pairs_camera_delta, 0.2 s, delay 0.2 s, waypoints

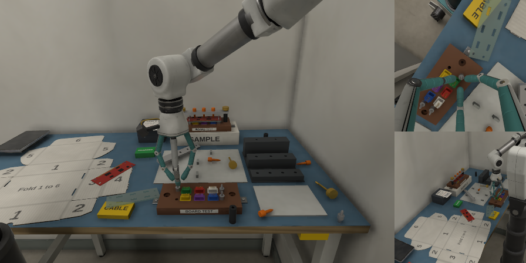R -55 132 624, 4 91 40, -9 -40 91, 21, tips 0 -17 200, 14 9 199, -14 8 200. Base. Camera 435, -4 -91 -41

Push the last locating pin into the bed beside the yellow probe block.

position x=+78 y=+4 z=-20 rotation rx=-1.9 ry=+9.2 rz=-0.1 grip=+2 thumb thumb_x=+0 thumb_y=-1 thumb_z=+0 index index_x=+1 index_y=+1 index_z=+0 middle middle_x=+0 middle_y=+0 middle_z=+0 | base forward=+0 left=+0 turn_left=+0.0
